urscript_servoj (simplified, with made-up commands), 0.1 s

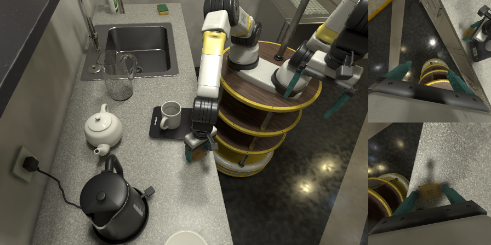R joints -8 50 16 75 -24 61 -45, 688 18 13, 0 0 -100, 97 -24 0, 82. L joints 2 2 -2 94 -9 83 -2, 489 242 302, 0 0 -100, 0 -100 0, 110. Camera 1047 211 757, -47 -36 -81, -63 78 3
right: servoj([-0.1383, 0.8765, 0.2751, 1.3097, -0.4186, 1.0613, -0.7821])
right: rq_move(64)
left: servoj([0.0331, 0.0435, -0.0283, 1.6405, -0.1595, 1.4477, -0.0417])
left: rq_move(0)

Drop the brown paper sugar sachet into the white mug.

right: servoj([-0.1395, 0.8774, 0.2730, 1.3069, -0.4165, 1.0637, -0.7754])
right: rq_move(157)
